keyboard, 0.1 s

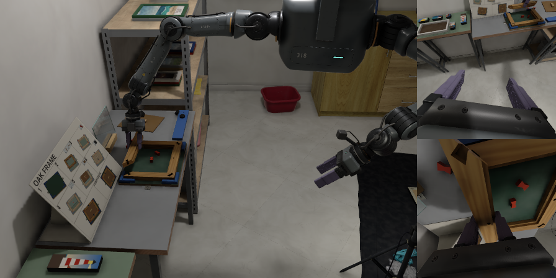R -357 991 1434, -2 94 -34, 100 0 -8, 37. L 339 790 959, -74 67 9, 31 22 92, 94. Base. Camera 1061, -1 56 83, 100 2 0

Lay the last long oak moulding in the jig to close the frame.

R> f1 x10
